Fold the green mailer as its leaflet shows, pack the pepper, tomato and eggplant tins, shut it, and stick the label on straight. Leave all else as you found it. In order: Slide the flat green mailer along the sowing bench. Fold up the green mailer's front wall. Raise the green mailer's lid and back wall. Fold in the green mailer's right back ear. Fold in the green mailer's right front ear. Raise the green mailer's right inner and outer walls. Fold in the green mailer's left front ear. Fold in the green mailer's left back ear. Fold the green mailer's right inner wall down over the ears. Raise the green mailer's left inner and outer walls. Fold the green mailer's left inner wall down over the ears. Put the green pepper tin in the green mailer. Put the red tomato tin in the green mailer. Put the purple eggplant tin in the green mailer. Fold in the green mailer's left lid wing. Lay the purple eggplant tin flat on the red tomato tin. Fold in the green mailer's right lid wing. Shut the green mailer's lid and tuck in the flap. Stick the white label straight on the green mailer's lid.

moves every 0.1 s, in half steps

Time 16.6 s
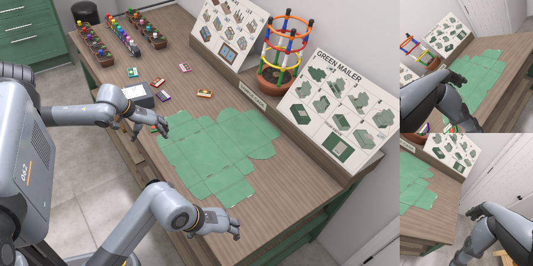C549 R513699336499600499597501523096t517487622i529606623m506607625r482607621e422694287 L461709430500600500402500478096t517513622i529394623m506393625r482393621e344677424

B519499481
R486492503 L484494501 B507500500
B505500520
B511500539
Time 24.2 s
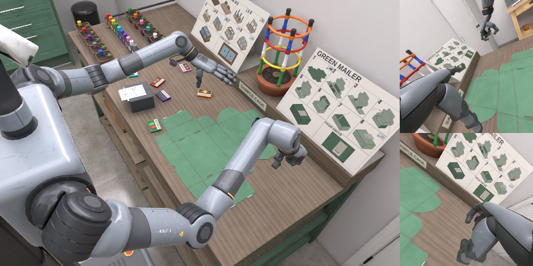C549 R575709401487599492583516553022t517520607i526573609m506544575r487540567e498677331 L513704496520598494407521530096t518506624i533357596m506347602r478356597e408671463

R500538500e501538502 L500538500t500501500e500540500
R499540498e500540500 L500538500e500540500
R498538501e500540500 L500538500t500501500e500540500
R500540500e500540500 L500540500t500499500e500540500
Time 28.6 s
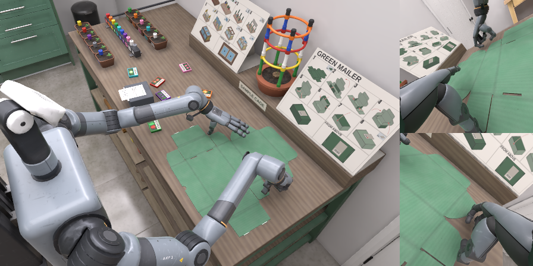C549 R573747400487599491583516554022t517520607i526573609m506544575r487540567e497717330 L529747467520598494407521529096t516517620i533357596m506347602r478356597e414716454

hold
R502500499
R500500500 L502502499
R493506498500502500500
R482514498500504500500
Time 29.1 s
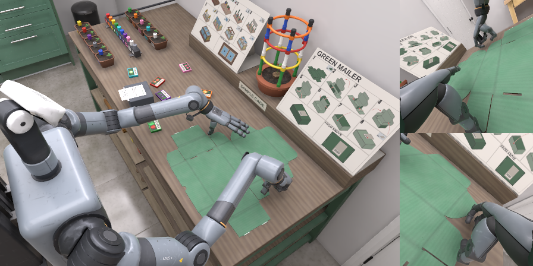C549 R572748400487599491583516553022t517520607i526573609m506544575r487540567e497717330 L529747467520598493407521529096t516517620i533357596m506347602r478356597e414716454

R478520497500506500500
R477518495500506500500 L497502499500502500500
R472512486 L482504485501508502500
R467504477 L463504472503516503500t501498501
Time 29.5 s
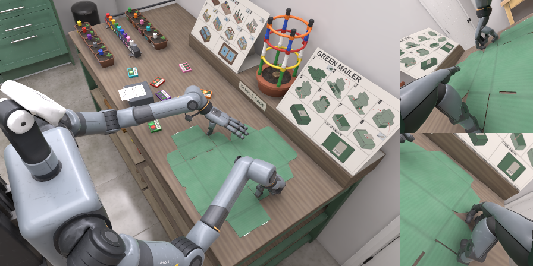C549 R566751398487599492585515551022t517520607i526573609m506544575r487540567e493722327 L527747464518598493408519533096t515515620i533357596m506347602r478356597e413717454

R463504470500498500500 L452504464504520505500
R463504470 L449506462502522506500
R464504470499498503500 L452506464502522506500t501499501
R464504470499498503500 L452506465502522506500
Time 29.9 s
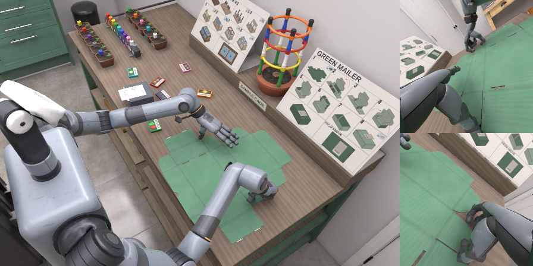C549 R558751392487599492584515552022t517520607i526573609m506544575r487540567e487728321 L516748457513599494413514548096t515514621i533357596m506347602r478356597e406718455

R464502470 L452506464502522506500
R465502472498498501500 L452506464502522506500
R476502481i500499501 L469504477499514504500
R489500493499498503500 L489500491
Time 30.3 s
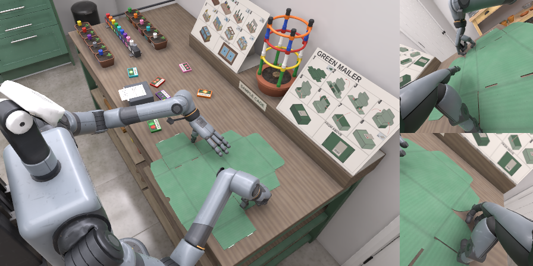C549 R552751387487599492584515553022t517520607i526573609m506544575r487540567e482731316 L508748450509599494420511559096t515514621i533357596m506347602r478356597e401719456

R494478502501498502500 L498478501501502502500t502499500
R487452506502496499500 L496454501503504503500t502498501
R453452510508490491500 L482456496506514506500t501497501
R413470513514484485500 L465478489510524511500
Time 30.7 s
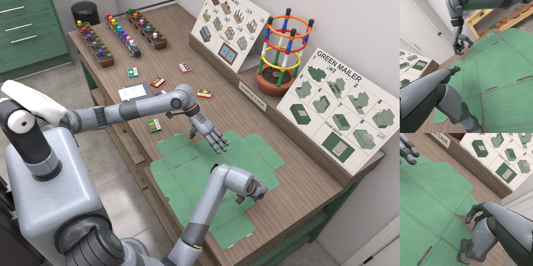C549 R545743389492600495581510558022t517520607i526572609m506544575r487540567e481732315 L505742450504600497424505565096t517511622i533357596m506347602r478356597e402716458

R393484513516480484500i500501499 L456494488513528513500t500499500
R389488516518478483500 L456500489515530514500
R392490518518480483500 L456508488515530514500
R393490515518480483500e438518447 L458514487515528514500
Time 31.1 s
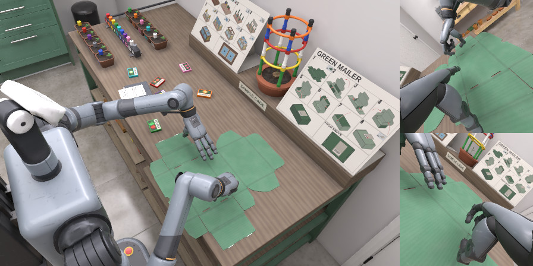C549 R522741393505600508571491570022t517520607i526573609m506544575r487540567e466739306 L495742448495600509440490580096t517511622i533357596m506347602r478356597e401713461

R391490516518478483500 L467528490510520511500
R391492516518478483500 L478540493504512507500
R391492516518480483500 L488548496
R391494514518480483500 L495544497
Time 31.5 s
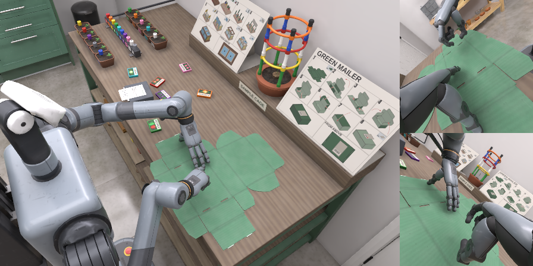C549 R498738397516596523557473577022t517520607i526573609m506544575r487540567e452741294 L491751447491599512447485584096t517511622i533357596m506347601r478356597e399713461

R393506509520480483500 L499528498
R394522500522480484500
R400536492525480485500 Lm500503503
R406542490523480488500 Lm500504505
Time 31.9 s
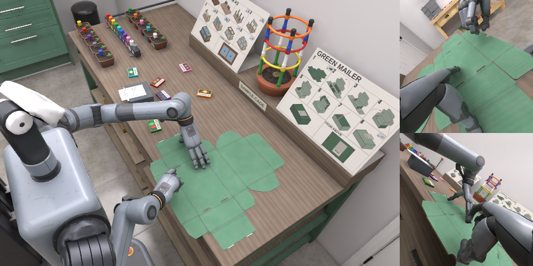C549 R476743397523588541541453578022t517520607i526573609m506544575r487540567e436736278 L491752446493599512447486584096t517513621i533357596m506346600r478356597e398714461

R436532492515486493500 Lm500505506
R476514498506494498500 Lm500504505
Lm500505506
hold
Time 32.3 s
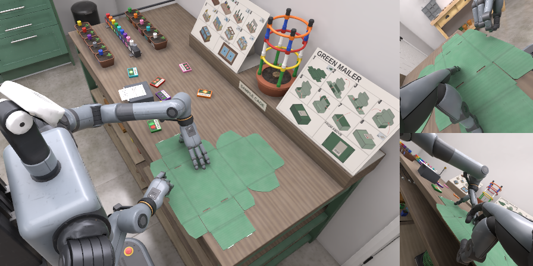C549 R470745396523586546537449578022t517520607i526573609m506544575r487540567e428731271 L491751446493599512447486584096t517513621i533357596m506347601r478356597e398714461

hold
R503502501 L498514501503500503500
R503502503
hold
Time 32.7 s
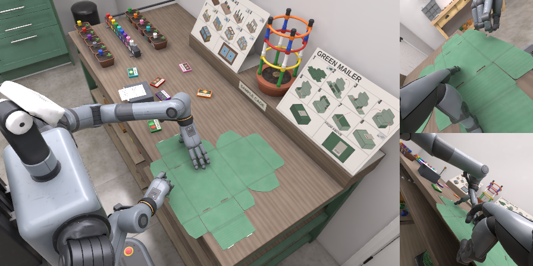C549 R470745397523586546537449578022t517520607i526573609m506544575r487540567e429732272 L491751446494599512447486584096t517513621i533357596m506347601r478356597e398714461

hold
hold
R500522506504500499500 L496522501502502506500
R500544513506502498500 L492530501502504506500
R504548518506502498500 L492530501m500501501
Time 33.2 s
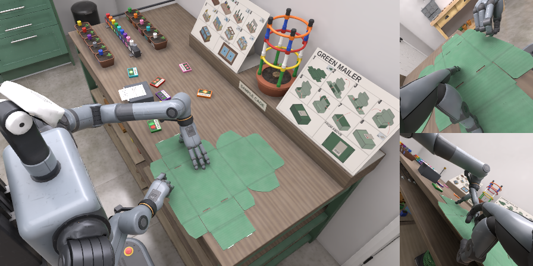C549 R470750398524585548537447576022t517520607i526573609m506544575r487540567e425731273 L491752446494599512448486584096t517513621i533357596m506346601r478356597e398714461

R512538521506500498500 L492530501502502506500m500501500
R520520523 L492530503m500501500
R529498522 L493528504m500503503
R522476516498500501500 Lm500506507
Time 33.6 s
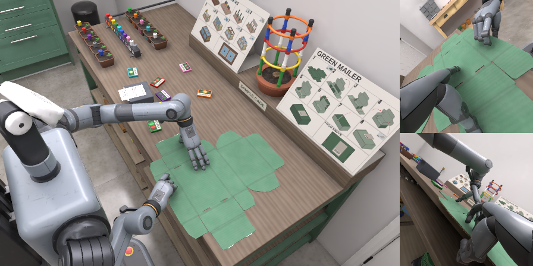C549 R474754402525583550536444575022t517520607i526573608m506544575r487540567e426734277 L491752446493599514448485584096t516514621i533357596m506344597r478356597e398714461

R514458510494500502500 Lm500504506
R517448513489500506500
R526444521485500507500
R539444527484500508500
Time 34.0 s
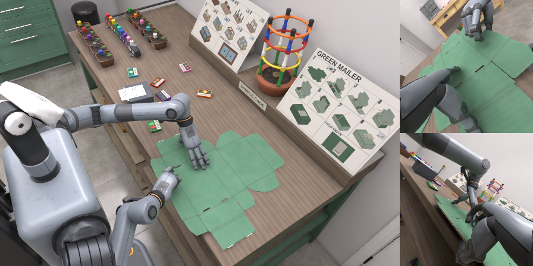C549 R477744404522587544538451578024t518518608i526573608m506544575r487540567e438737281 L491752446494599514448485584096t515514621i533357596m506344598r478356597e398714461

R551450533485500507500
R563466531489500506500t498502499
R571482522492500503500t498503499
R574502513492500503500t498504498
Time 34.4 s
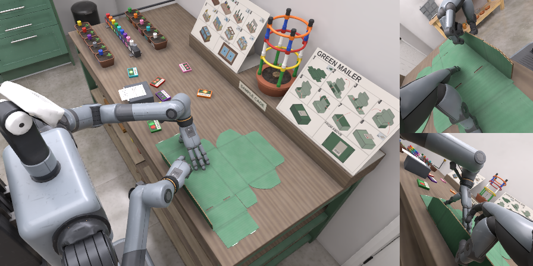C549 R488737409518591537540459582025t519517608i526573608m506544575r487540567e453740292 L491752446493599513447485584096t515514621i533357596m506343597r478355597e398714461

R576520506489500506500t497504498
R573534503489502506500
R568544500489502504500
R552550499489500504500
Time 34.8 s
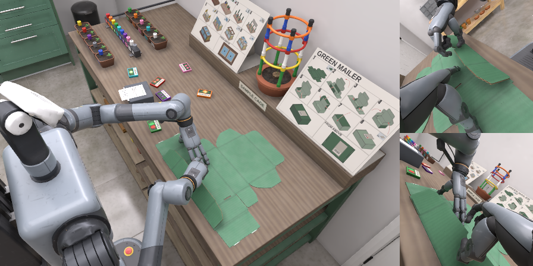C549 R502742409515594531541466584020t518522605i526573608m506544575r487540567e463739295 L491752446493599514447485584096t515515621i533357596m506343597r478355597e397714461

R539550497489500504500
R513516489t496496502 L497526503
R485478482t495493503
R470448491493496504500t496492503
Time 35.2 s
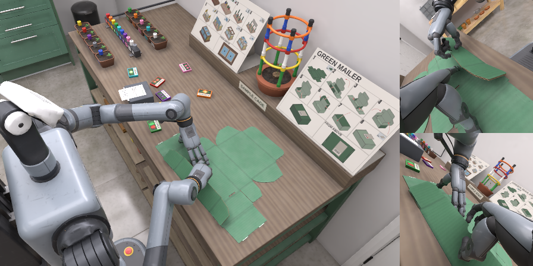C549 R503742407513596526542471586019t516523606i526573608m506544575r487540567e465738294 L490752446493599513448485584096t516516620i533357596m506343596r478355597e397714461

R470438498484492510500t498494503
R497446484480482509500
R528460465481474506500t500498502
R567484467487472505500t501501500 L495526504
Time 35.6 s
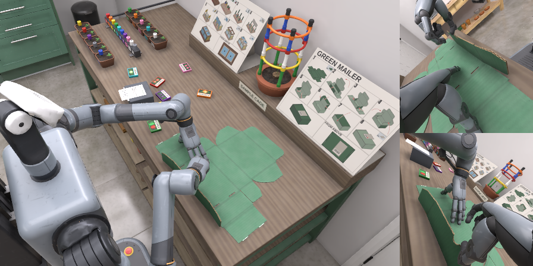C549 R501731402506599515532484593025t515517609i526573608m506544575r487540567e475735298 L490752446493599513448485584096t516516620i533357596m506343597r478355597e398714461

R594502483493474504500t502502499
R609510492497476503500
R610512494496478501500t501502499
R608512495496478501500
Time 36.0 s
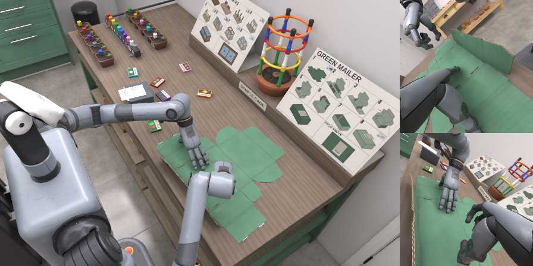C549 R523732398502599511514488598023t517519608i526573608m506544575r487540567e487728297 L490752446493599513448485584096t516516620i533357596m506343597r478355597e397714461

R609514497498478501500
R608518499497482499500
R606522502497486499500
R604528509500492500500
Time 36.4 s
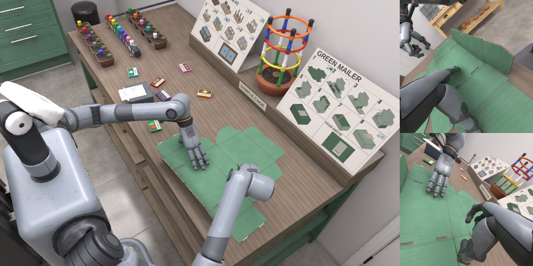C549 R546735397500600510500490600023t517520608i526573608m506544575r487540567e498720302 L490752446494599513448485584096t516516620i533357596m506343597r478355597e397714461

R601536517
R597542524502506499500
R592548528504514499500
R582552529504516499500
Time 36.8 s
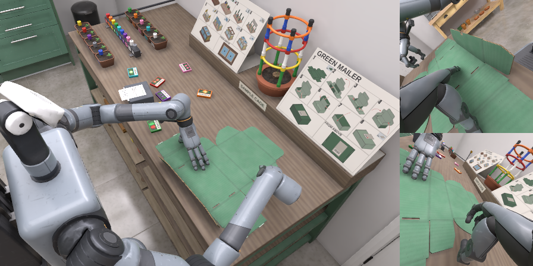C549 R567743401500599512503488599023t517520608i526573608m506544575r487540567e504713313 L490752446493599513448485584096t516516620i533357596m506343597r478355597e397714461

R570554527504512499500
R542548519501508497500
R515540512
R503524508
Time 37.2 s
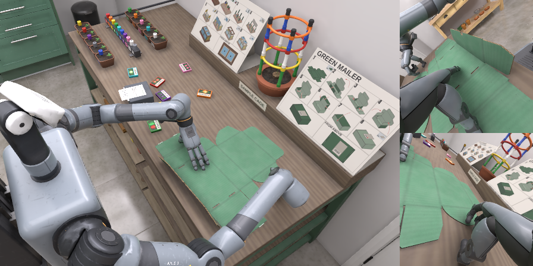C549 R577751405501599514508486599023t517519607i526573608m506544575r487540567e506709322 L490752446493599513448485584096t516515620i533357596m506343597r478355597e397714461

Rt500500501
hold
hold
R487508506504486501500 L496518506492502501500
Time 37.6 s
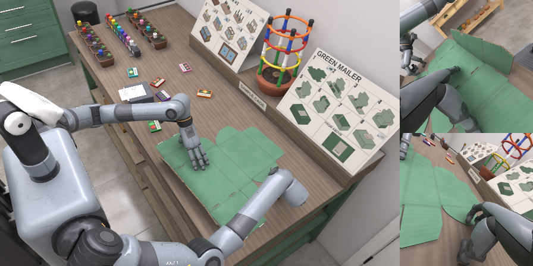C549 R576751405502599514507486599023t517520607i526573608m506544575r487540567e506708322 L490752446494599513448486584096t515516620i533357596m506344597r478355597e397714461

R476502510507472502500t500500502 L496512506486502496500
R470496510509468501500 L496504508483502493500
R464490512509468501500 L494500508482500491500m500503502
R461492515507478502500 L496504508487500494500m500500499
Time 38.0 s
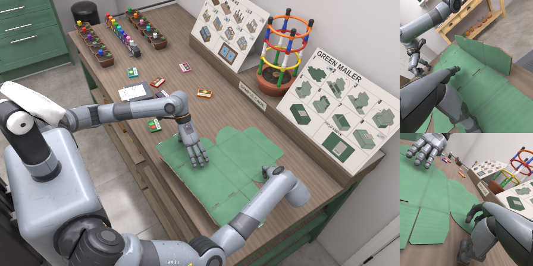C549 R570749407498598520485480597023t517519609i526573608m506544575r487540567e507708323 L490750446498600504448496585096t516514621i533357596m506349603r478355597e395715461

R462498517505488503500t500500499
R470510512 L499510503
R480518503
R478514486500502500500 Lm500499500
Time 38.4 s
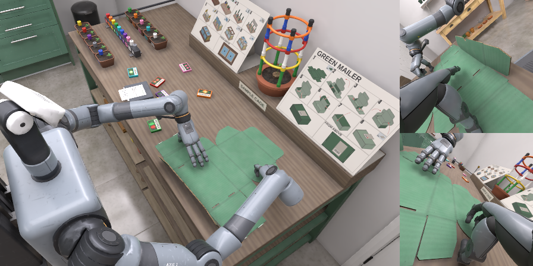C549 R563751409496598521482478596022t517520607i526573608m506544575r487540567e505711321 L490750447498600504448496585096t516514621i533357596m506348601r478355597e395715461

R474510473500504500500
R471508465501506502500 L500512500
R471508463501506502500t501498501
R471508463500506500500 L500510500
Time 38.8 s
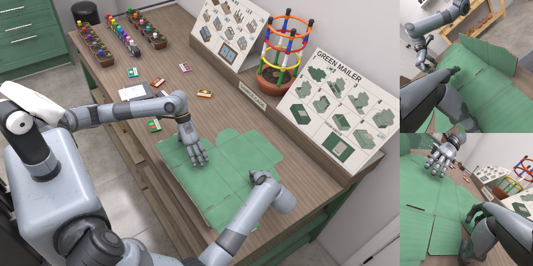C549 R557751402498598522485478596021t516521607i526573608m506544575r487540567e500718311 L490750447498600504448496585096t516516620i533357596m506347601r478355597e395715460

R471508465501506502500
R482508479t502497501
R497506492501504502500
R520496502496512501500t502497502
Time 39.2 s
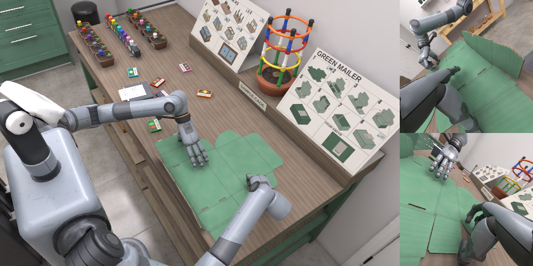C549 R554751398498598522489478597022t518520607i526573608m506544575r487540567e497721305 L490750447498600504448496585096t516516620i533357596m506347601r478355597e395715460

R540486505494520500500t501497502 L500510500
R556484510494518500500t500499501 L500516500501500502500
R561492513494512500500t499501499 L499524498508500506500
R565500516494506500500 L499530498511500509500
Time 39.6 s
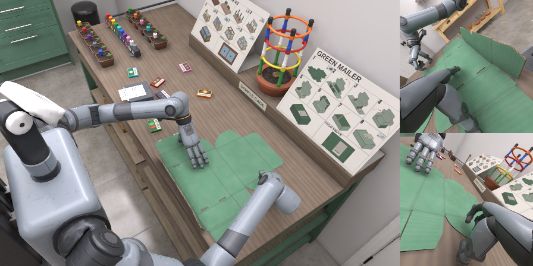C549 R566748400500599517500483599024t518519608i526573608m506544575r487540567e501716310 L490752446495599510449489585096t516517619i533357596m506347601r478355597e396715461

R565508516491502499500 L498530501510502509500
R547518514 L496526501504502505500m500501501
R525524513 L496526501501500504500
R511520507 Lm500504505
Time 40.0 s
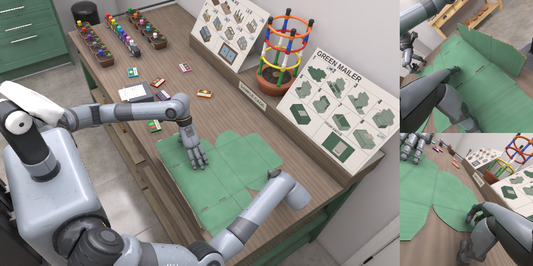C549 R575751402500599514500486599023t518519607i526573608m506544575r487540567e506709320 L490752447494599513449485585096t516516620i533357596m506343596r478355597e397714461

R507508502500502500500 L497526499i500500499m500507508r500500499
Li500498497m500509510r500498497
Lm500510511r500500499
R503506501
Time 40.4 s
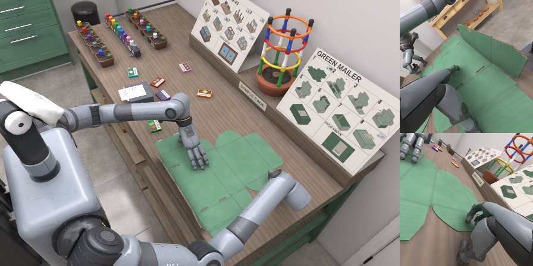C549 R575751402500599514501486599022t518520607i526573608m506544575r487540567e506709320 L490752446494599513449486585096t516518619i534355594m506344598r478355595e397714461

R498508511t499500501
R493510522
R490512527 L497526503
R492512526
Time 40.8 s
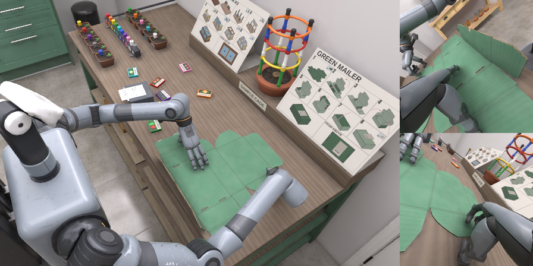C549 R573751405501599514502486599023t516519607i526573608m506544575r487540567e506709321 L490752446494599512449486585096t516518619i534355593m506345598r478355596e397714461

R493512523
R494512521
hold
R498512511504500501500
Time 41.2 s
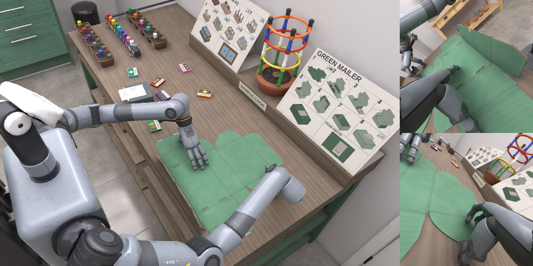C549 R573751407501599514502486599024t516518608i526573608m506544575r487540567e506709323 L490752446494599512449487585096t516518619i534355593m506345598r478355596e397714461

R497508510511500501500t502502500
R496502508513500502500
R497496510513500502500t503502500
R497490510513500500500t504503500
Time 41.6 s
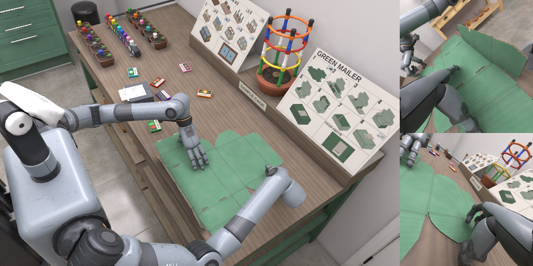C549 R573750408501598522501478598025t515517609i526573608m506544575r487540567e505711321 L490752446494599512449487585096t517518619i534355593m506345598r478355596e397715461

R497486510511500501500
R495484510509500501500t505504499
R493486511509500501500t505505498
R492486513507500502500
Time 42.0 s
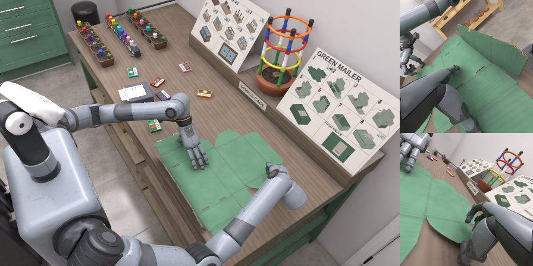C549 R572746409501596528501472596024t516518608i526573608m506544575r487540567e504712320 L490752446494599512448487585096t517518619i534355593m506345598r478355596e397714461

R492486515505500503500t506506498
R497486510504502501500t501501500
R500486506506502500500t498498501 L498526501
R500486506508500499500
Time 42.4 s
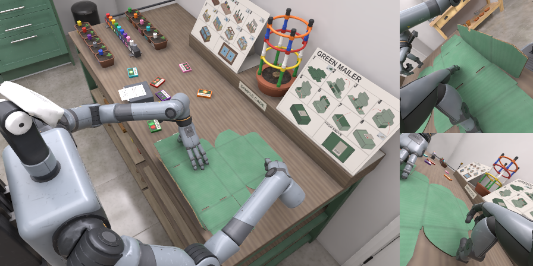C549 R571742411501595532501468595022t519520608i526573608m506544575r487540567e504713319 L490752446494599512448487584096t517518619i534355593m506345598r478355596e397714461

R498486511508500499500
R496488512506500500500
R496488512507500502500t499500500
R498490511507500502500
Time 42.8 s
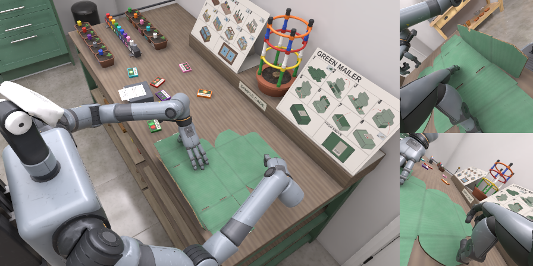C549 R569739413501593537501462593023t517520608i526573608m506544575r487540567e503714319 L490752446494599512448487585096t517518619i534355593m506345598r478355596e397715461

R507504496498500501500
R519518475490498501500 L498522501
R528520457487496500500 L499504496
R529514444487494500500 L496482493
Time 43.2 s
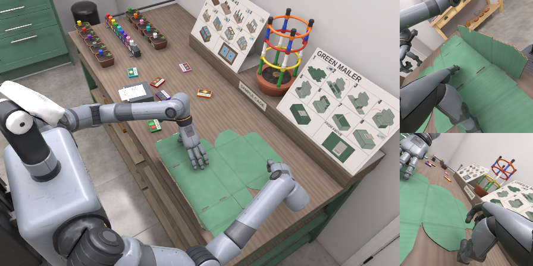C549 R573742406500595531499469595023t517520608i526573608m506544575r487540567e504712317 L490751446493599512449486585096t517515621i534355593m506347601r478355596e397714461

R529504429489488499500 L477468495i500502503m500502502r500500501
R527494417491482499500 L454464501t500499500m500498499
R525488411492480501500 L431476502t500501500
R524490416494482500500 L422494501i500501501m500499499
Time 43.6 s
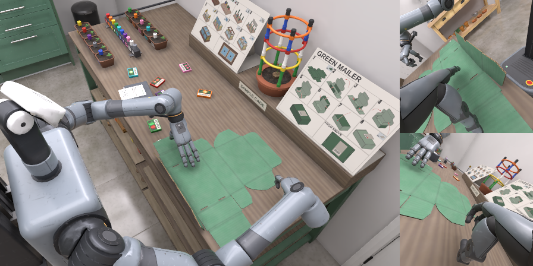C549 R579740388497597525487475596023t517520608i526573608m506544575r487540567e508707312 L479746446492599513449485585096t517512622i533357596m506347602r478355597e389713463

R516496448496490499500 L428516499m500499498
R505500484498496501500 L445532500m500496495
L468544500m500496495
L490548501m500496495
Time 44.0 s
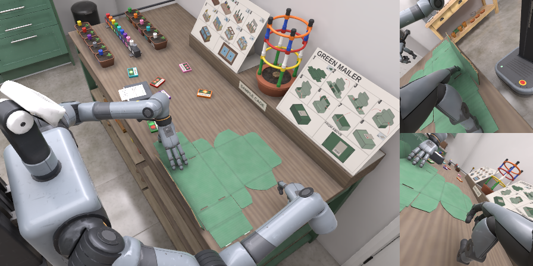C549 R580740384496597524484476596023t517520608i526573608m506544575r487540567e510704311 L469752445493599513449485585096t517514622i533357596m506343597r478355597e377713461

L500534500
Lm500501501
Lm500501501r500501501
Li500501501
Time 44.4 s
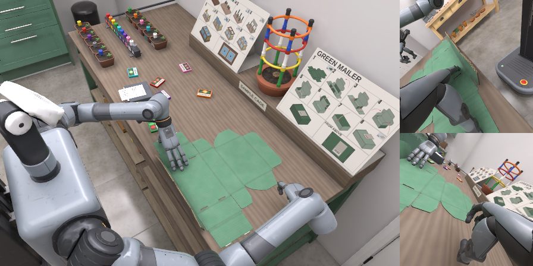C549 R580740383496597524484476596023t517520608i526573608m506544575r487540567e510704311 L469752445493599514449485585096t517516620i533357596m506342595r478356597e376713461

Lm500498497
Li500502501m500497495
R503502503 L498508507499498503500m500496494
L501476508499496503500
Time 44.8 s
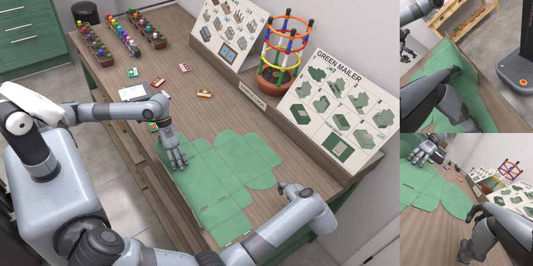C549 R580740383496597524484476596023t517520608i526573608m506544575r487540567e510704311 L469752445492599514448484584096t517515621i533358597m506340592r478356597e376713461

L527458510499490503500i500501502m500503505
L566462509498480501500m500505508
L593480506498472501500i500499500m500505507
R501502497 L606494506500470500500i500499499
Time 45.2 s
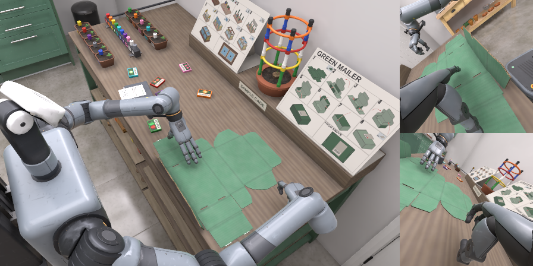C549 R580740384496597524484476596023t517520608i526573608m506544575r487540567e510704311 L484745447489599511436484575096t517513622i533358597m506346600r478356597e387713463

R498506507498502501500 L608500508500470500500m500499499
R492512526496506499500 L607500510500468500500
R488518538494508500500 L606500508501468497500
R485520543494508500500 L606500508501468497500m500500499
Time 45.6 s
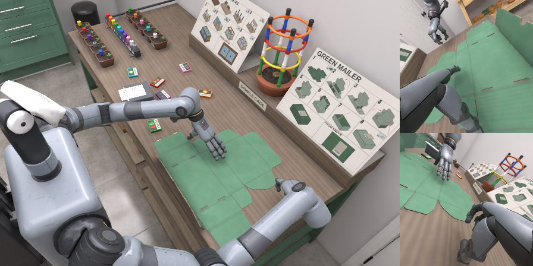C549 R579743389497598521489479597023t517520608i526573608m506544575r487540567e509706313 L507746449486599508420484558096t517513622i533358597m506344598r478356597e407712460

R486518545493508498500 L607500510501468497500
R487518542493510498500 L609500510502468499500m500499499
R487518542496510499500 L608500508502468499500m500497496
R488520540496510499500 L606500508501470497500m500497496
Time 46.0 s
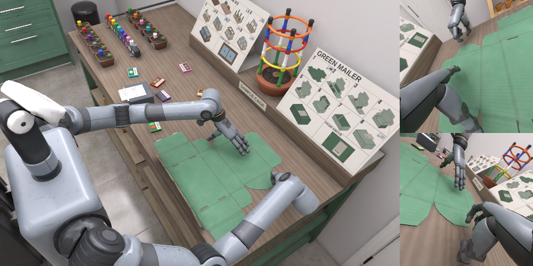C549 R576747399499599516496484599023t517520608i526573608m506544575r487540567e508708317 L530746451484599505409483537096t517513622i533358597m506345599r478356597e427707454

R488520538496508499500 L597510507501472497500m500499499
R490520533496506499500 L580524507501476497500
R492520526 L554538503501484497500
R495518516 L526546502501492497500
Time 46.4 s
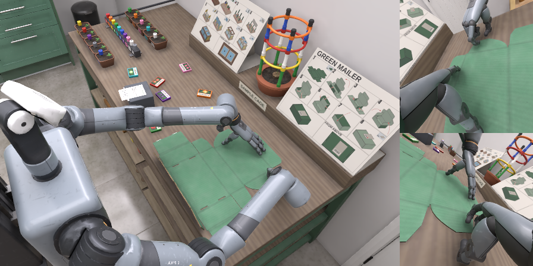C549 R574751405500599514499486599023t517520608i526573608m506544575r487540567e506708322 L545751452484599502404484523096t517513622i533358597m506343597r478356597e442701445

R494514513 L507538502
R492512513 L496528501m500501501
R494512515t501500500 Lt501499501m500500499
R495512516 Lm500501501r500500499
